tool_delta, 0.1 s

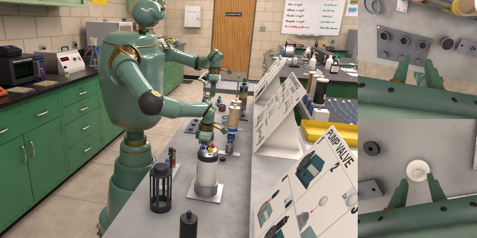R 135 581 1177, 1 100 0, -24 0 -97, 39. L 209 411 1617, 0 100 0, -24 0 -97, 31. Base. Camera 645, 1 33 94, 100 -3 0

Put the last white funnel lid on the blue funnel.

R500501509 L500500500 B500500500
